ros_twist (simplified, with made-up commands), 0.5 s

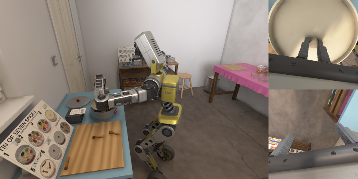R 330 -340 1077, 0 0 -100, 53 85 0, 110. L 448 184 912, 3 -4 -100, -59 -81 2, 21. Base. Camera -204 1027 1508, 36 -83 -43, -92 -38 -4

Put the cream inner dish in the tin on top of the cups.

right_twist: {linear: {x: 0.000, y: 0.000, z: 0.000}, angular: {x: 0.00, y: 0.00, z: 0.00}}
right_gripper: {position: 0.110}
left_twist: {linear: {x: -0.007, y: 0.015, z: -0.028}, angular: {x: -0.04, y: -0.03, z: 0.00}}
left_gripper: {position: 0.000}
cmd_vel: {linear: {x: 0.000, y: 0.000}, angular: {z: 0.000}}
